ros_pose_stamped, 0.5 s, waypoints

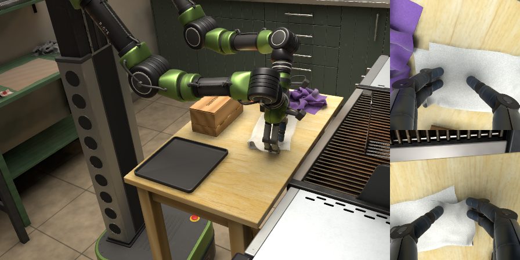R 645 -170 21, 1 5 -100, -11 -99 -6, 38, tips 0 -28 145, 12 27 147, -12 27 146. L 614 -10 19, 0 -1 -100, 10 -100 1, 38, tips 0 28 145, 12 -27 147, -12 -27 147. Base. Camera 915 -1161 687, -41 76 -51, 90 41 -11
right_pose: {position: {x: 0.6449, y: -0.1702, z: 0.0207}, orientation: {x: -0.998, y: 0.057, z: -0.001, w: 0.028}}
right_gripper: {position: 0.0379}
right_thumb: {thumb_x: 0.0000, thumb_y: -0.0281, thumb_z: 0.1453}
right_index: {index_x: 0.0115, index_y: 0.0267, index_z: 0.1466}
right_middle: {middle_x: -0.0115, middle_y: 0.0271, middle_z: 0.1461}
left_pose: {position: {x: 0.6138, y: -0.0095, z: 0.0191}, orientation: {x: 0.999, y: 0.049, z: -0.001, w: 0.004}}
left_gripper: {position: 0.0383}
left_thumb: {thumb_x: 0.0000, thumb_y: 0.0283, thumb_z: 0.1454}
left_index: {index_x: 0.0115, index_y: -0.0271, index_z: 0.1465}
left_middle: {middle_x: -0.0115, middle_y: -0.0271, middle_z: 0.1469}
base: {forward: 0.0000, left: 0.0000, turn_left: 0.000}

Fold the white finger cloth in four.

right_pose: {position: {x: 0.6455, y: -0.1705, z: 0.0185}, orientation: {x: -0.998, y: 0.057, z: -0.003, w: 0.027}}
right_gripper: {position: 0.0291}
right_thumb: {thumb_x: 0.0000, thumb_y: -0.0231, thumb_z: 0.1453}
right_index: {index_x: 0.0115, index_y: 0.0215, index_z: 0.1466}
right_middle: {middle_x: -0.0115, middle_y: 0.0231, middle_z: 0.1461}
left_pose: {position: {x: 0.6136, y: -0.0092, z: 0.0172}, orientation: {x: 0.999, y: 0.050, z: -0.001, w: 0.004}}
left_gripper: {position: 0.0389}
left_thumb: {thumb_x: 0.0000, thumb_y: 0.0290, thumb_z: 0.1454}
left_index: {index_x: 0.0115, index_y: -0.0277, index_z: 0.1468}
left_middle: {middle_x: -0.0115, middle_y: -0.0284, middle_z: 0.1464}
base: {forward: -0.0005, left: 0.0005, turn_left: 0.000}
